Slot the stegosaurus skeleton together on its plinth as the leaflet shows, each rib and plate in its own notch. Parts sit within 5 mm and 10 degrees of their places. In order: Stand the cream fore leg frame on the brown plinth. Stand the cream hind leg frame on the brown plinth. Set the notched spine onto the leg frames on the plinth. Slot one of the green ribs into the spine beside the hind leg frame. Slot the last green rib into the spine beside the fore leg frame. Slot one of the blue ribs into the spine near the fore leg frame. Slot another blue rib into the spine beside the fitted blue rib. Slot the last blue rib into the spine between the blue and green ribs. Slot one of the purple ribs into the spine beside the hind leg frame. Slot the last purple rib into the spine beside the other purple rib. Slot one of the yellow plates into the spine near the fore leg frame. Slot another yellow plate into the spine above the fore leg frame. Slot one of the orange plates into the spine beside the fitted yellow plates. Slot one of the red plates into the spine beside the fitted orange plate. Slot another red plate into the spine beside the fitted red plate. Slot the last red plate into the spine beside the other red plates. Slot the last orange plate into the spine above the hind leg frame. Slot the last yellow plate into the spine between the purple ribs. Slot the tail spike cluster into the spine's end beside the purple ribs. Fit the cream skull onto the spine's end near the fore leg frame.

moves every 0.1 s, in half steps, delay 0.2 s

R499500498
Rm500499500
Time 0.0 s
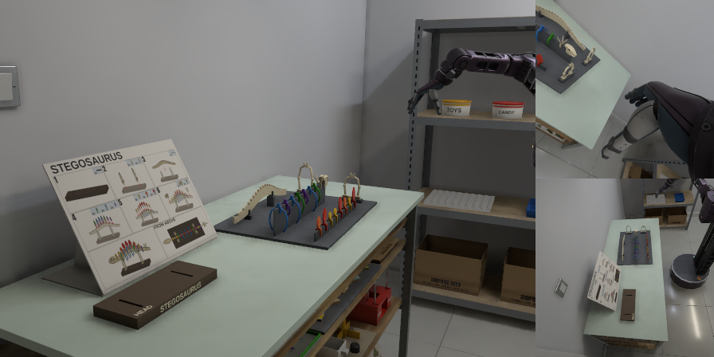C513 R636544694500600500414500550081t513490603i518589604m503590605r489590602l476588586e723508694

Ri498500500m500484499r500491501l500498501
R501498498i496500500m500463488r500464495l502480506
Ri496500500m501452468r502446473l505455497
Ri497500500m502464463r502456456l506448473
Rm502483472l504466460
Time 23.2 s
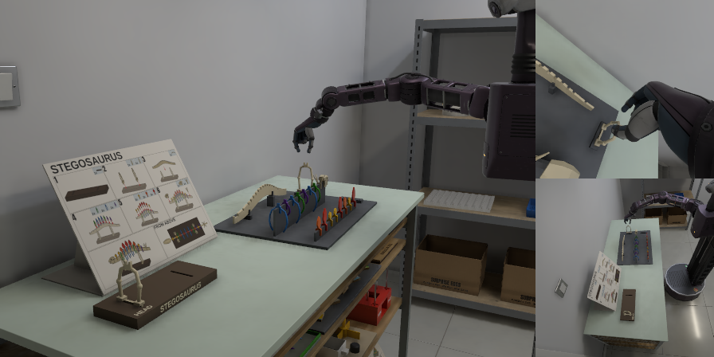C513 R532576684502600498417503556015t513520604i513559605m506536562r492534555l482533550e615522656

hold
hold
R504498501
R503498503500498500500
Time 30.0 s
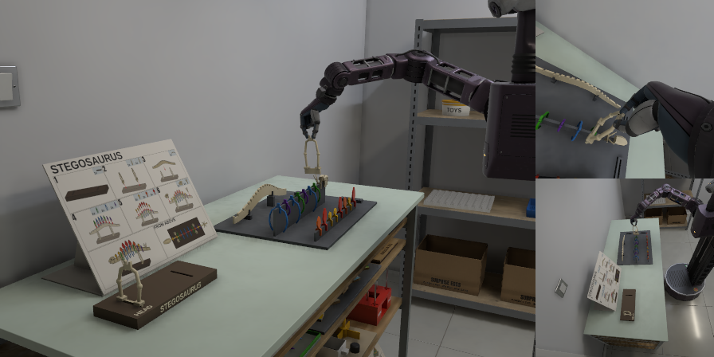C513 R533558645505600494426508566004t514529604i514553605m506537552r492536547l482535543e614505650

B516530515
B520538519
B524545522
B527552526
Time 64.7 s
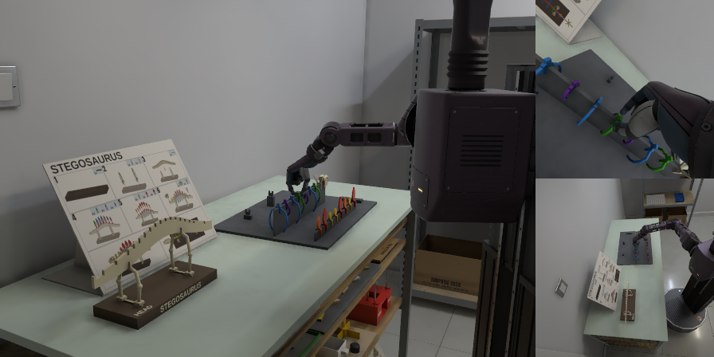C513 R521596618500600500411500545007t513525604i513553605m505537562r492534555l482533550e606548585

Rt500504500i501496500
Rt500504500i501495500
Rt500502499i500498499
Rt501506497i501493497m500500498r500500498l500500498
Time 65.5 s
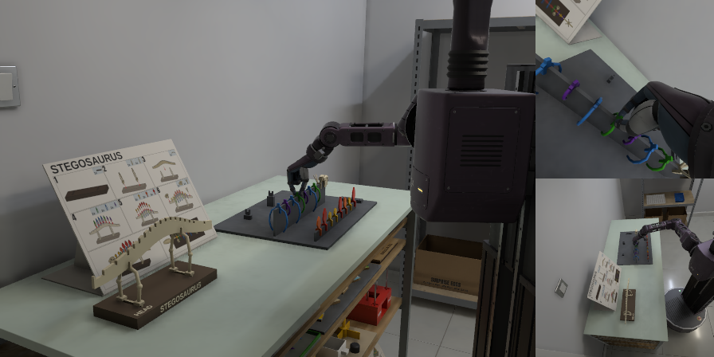C513 R521596618500600500411500545000t513531604i514547605m505537560r492534554l482533549e606548585

Rr500500498l500500498
hold
R499494498i501492497m500500497r500500498l500500498
R499486498
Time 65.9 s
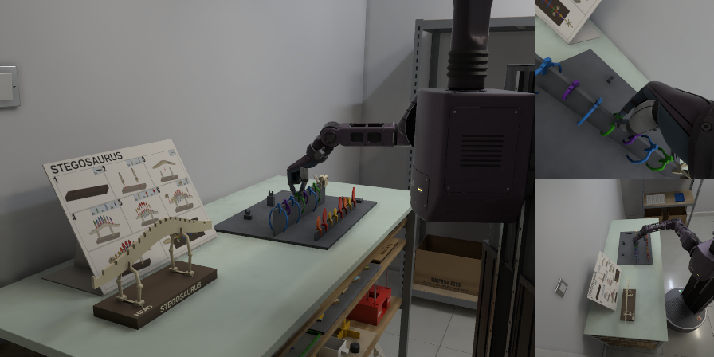C513 R521596617500600500411500545000t513531604i514547606m505537557r492534551l482533546e606548585

R499462498e500502500
R495438494e498498501
R481414482i501493498r500501499l500501499e483492507
R460406465500502500500
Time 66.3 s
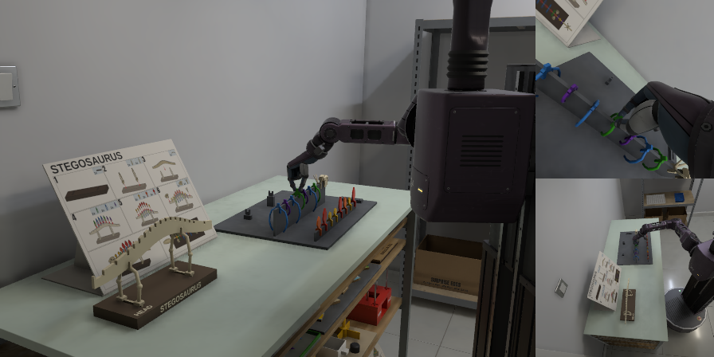C513 R521590617500600500411500545000t513531604i514547605m505537555r492534550l482534545e606548585

R439416446
R427434432
R419448421500502500500r499501499
R417456416
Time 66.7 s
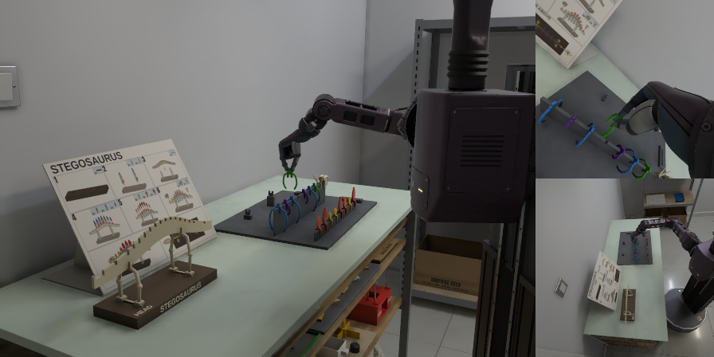C513 R513575610499600500411500546000t513531604i513547606m505537555r492534549l482534544e601545588

R416464412
R418470412500502500500
R421474409
R422476407
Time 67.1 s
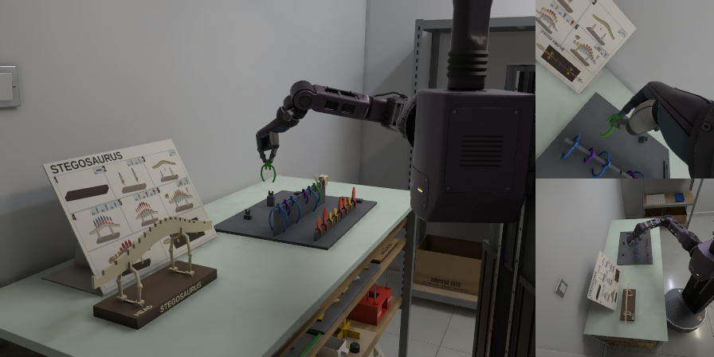C513 R495566592500600500412500547000t513531604i513547606m505537555r491535548l482535544e582534591

R422476405498502501500
R423480403e406450480
R428482401e406450471
R430482399500502500500e403446460
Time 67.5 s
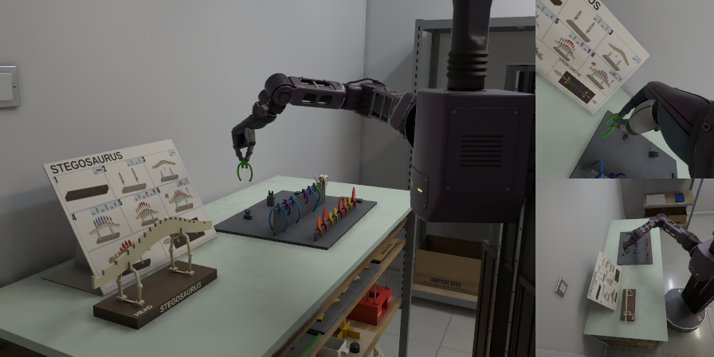C513 R480562574500600499412500548000t513531604i513547606m505537555r491535548l482535544e563524589

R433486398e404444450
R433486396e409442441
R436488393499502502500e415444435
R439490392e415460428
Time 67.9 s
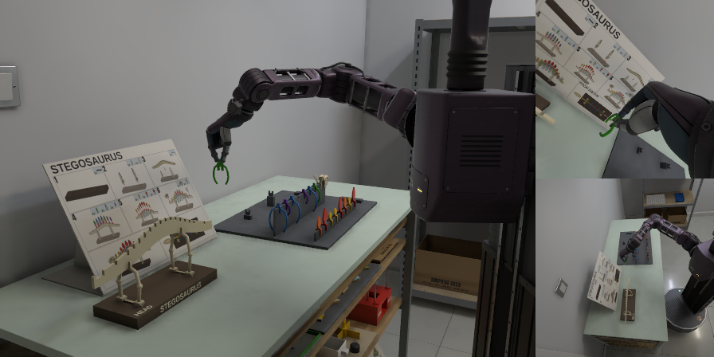C513 R466559554500600499413501549000t513531604i513547606m505537555r491535548l482535544e544513579

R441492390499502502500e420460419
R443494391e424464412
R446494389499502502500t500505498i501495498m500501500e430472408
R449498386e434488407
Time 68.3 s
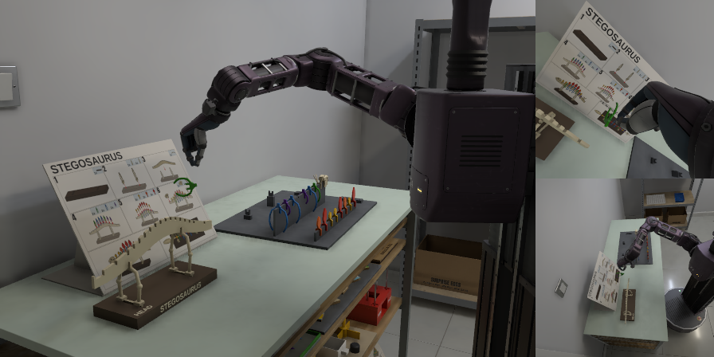C513 R455558535500600499414500550000t513534604i514543605m505537554r491535548l482535544e531507568

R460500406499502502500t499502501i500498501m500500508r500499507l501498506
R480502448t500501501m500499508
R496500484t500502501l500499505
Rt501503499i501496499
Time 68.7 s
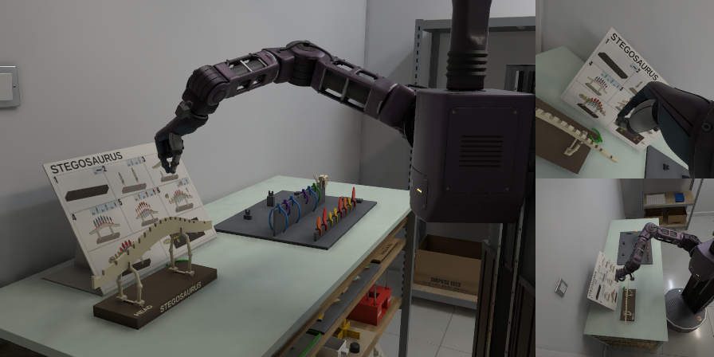C513 R445558515499600499414500552000t512534605i514544606m505537560r491534553l482533548e518503548

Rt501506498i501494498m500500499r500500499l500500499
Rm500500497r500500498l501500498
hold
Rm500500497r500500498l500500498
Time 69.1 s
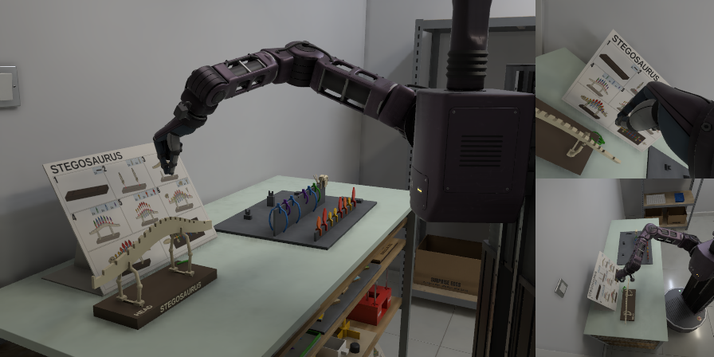C513 R446558516499600498414500551000t513534605i514543605m505537561r491534554l482533549e518503549

Rr500500498
Rm500500498l500501499
Rl500501499
Rt500505498i501496498
Rt500503499i500499500
Rt500491502i499513503m500500501
Rt500476502i498528502m500500503r500500501l501500501
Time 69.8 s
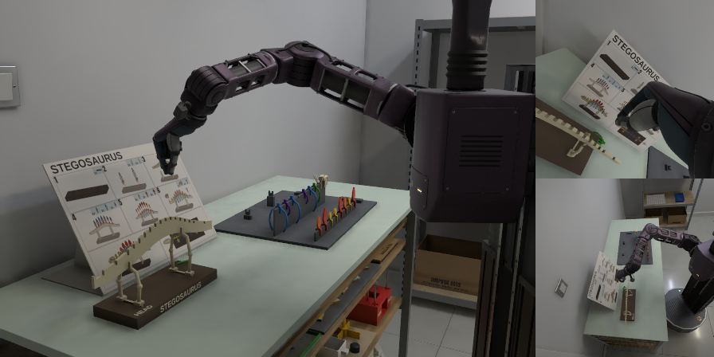C513 R446558516499600498414500551000t512535604i514544605m505537557r491534551l482534546e518503549

Rt500466501i499537499m500500504r500500502
Rt501465498i500535496m500500504r500499503l500500501
Rt500475497m500500502l500500501
Rt500485497m500500501r500500502l500500501
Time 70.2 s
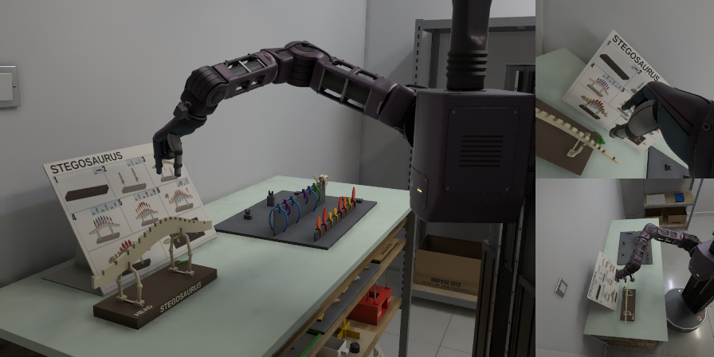C513 R446558516499600498414500551040t513504606i513576607m505536561r491534553l482534547e518503549

Rl500500501
Rl500500501
Rt500505501i500495501r500500501l500499502
R504500501t500510499i499489495
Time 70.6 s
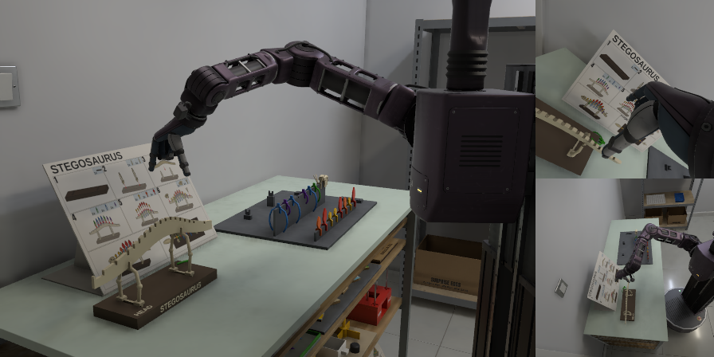C513 R446558516499600498414500551060t513490603i513587604m505536562r491534555l482534548e518503549

R508500509t500514493i500488491
R517506528t500513488i500491488
R529514549498500501500t500511488i501491489
R540532573491498503500t501511492i501490494
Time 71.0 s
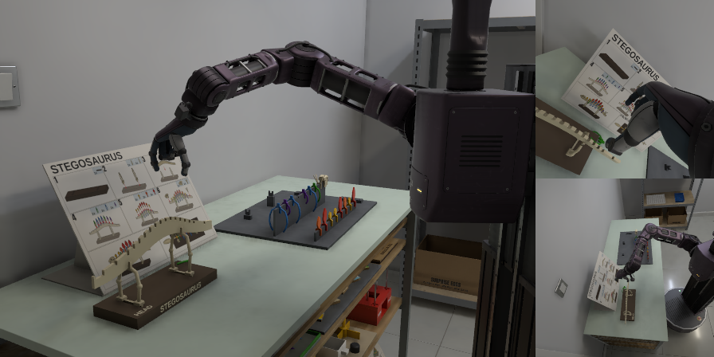C513 R447558518499600498414500551038t513504598i513573597m505536562r491534556l482533550e519503551

R547546585483496507500t501511496i501489497
R545564587476492511500t501509499i501488500e577550603
R539574579470490516500t500505500i500499500
R531580564466490517500t500502499i500498499m500500499r500500498l501500498
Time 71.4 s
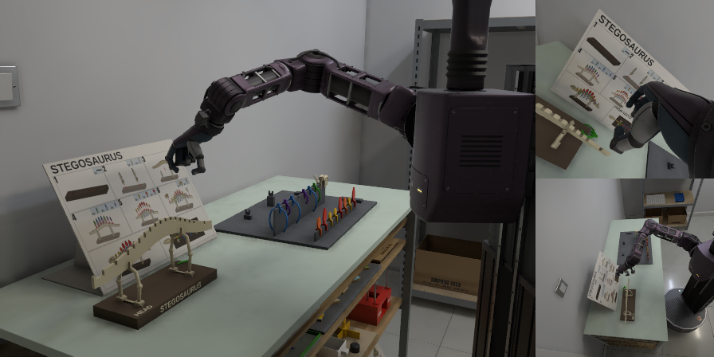C513 R454567533494599488413501549019t514517590i514560592m505536562r491534556l482533550e530510569

R525584554464490516500t500505500i500497500m500500501r500501500l501500500
R518588545464488516500t500497500i501496500m500501500r500501500
R511596539466488517500t500499500i501493499m500500498r500500498l500501499
R502606528466490517500t501503500i500499500m500500501r500499500l500500501e517558513
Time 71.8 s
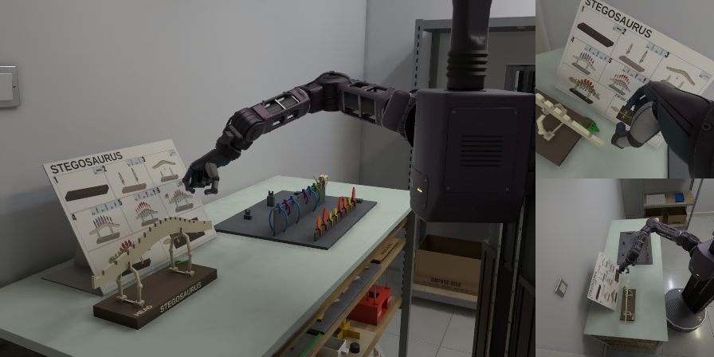C513 R459584544486592464409502542013t514521591i514557592m505537562r492534555l482533550e544524581

R497610518468492515500t500503499i500499499m500499500l500500499
R490604505475492513500t501503500i500502501m500500501r500500501l500500501
R487592494483494509500i500499500
R485570487490498505500t500502499i500496499m500500498r500501498l500500499
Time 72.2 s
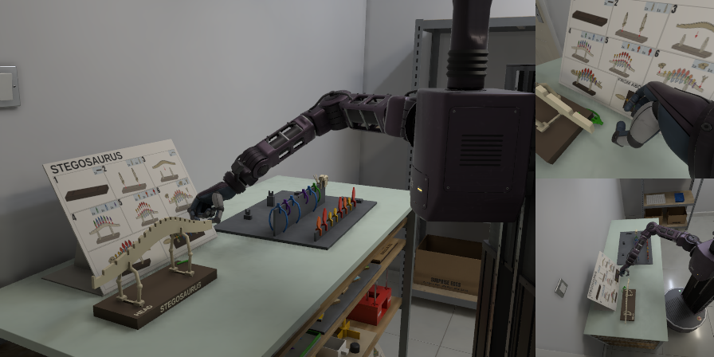C513 R459602548480582446407501536011t514522590i515555591m505536562r492533555l482533549e546533583

R486552483t500501500i500499500m500500501r500500501l500499500
R490532486i500501500m500500501r500500501
R493518489l500500501
R496508493
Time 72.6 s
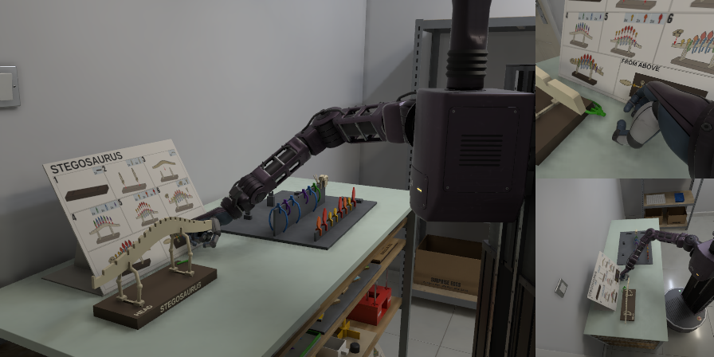C513 R456615545479578441406500534009t514523590i515554591m505536562r492534555l482532550e541545579

R497504495
hold
hold
hold
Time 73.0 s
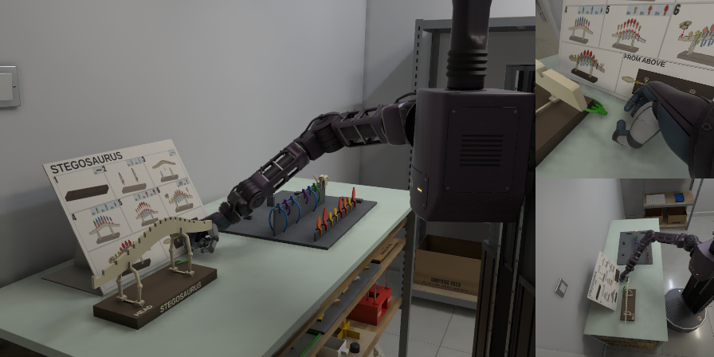C513 R455617545479578441406500534010t514523590i515555591m505536562r492534556l482533550e540546578

hold
hold
R505498497
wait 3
R499500496
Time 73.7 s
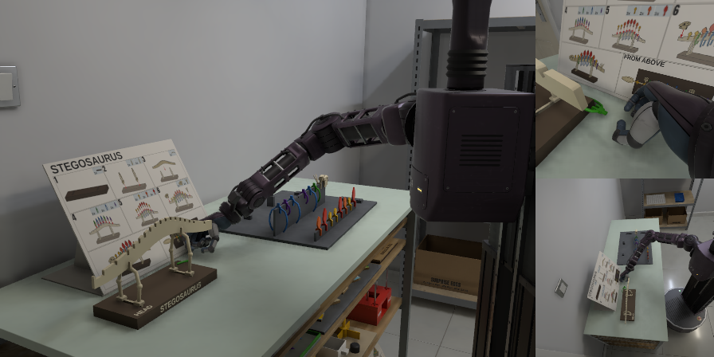C513 R455617545479578441406500535010t514523590i515555591m505536562r492534556l482533550e541547579

R497502491
R493506481500498500500
R489510474
R485512468499498502500
R483512468
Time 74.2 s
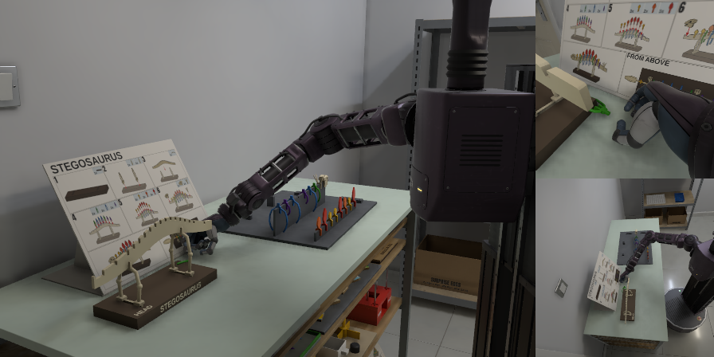C513 R454618542479578441406500534010t514523590i515555591m505536562r492534556l482533550e539548577

R485512473
R491512476500498500500
R494508486
R498504493
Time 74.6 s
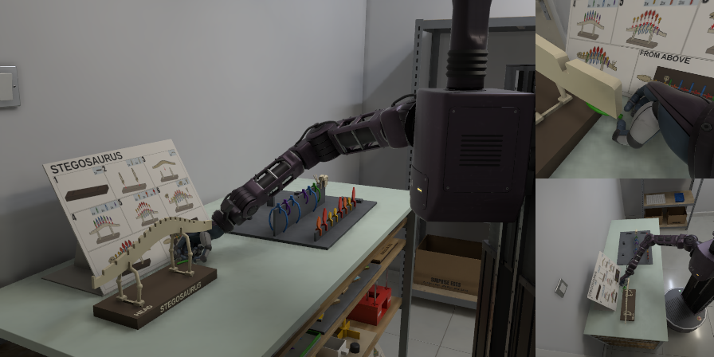C513 R451620537479578440406500533010t514523590i515555591m505536562r492534556l482533550e536552574

hold
R501504496l501500500
hold
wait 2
R503502497
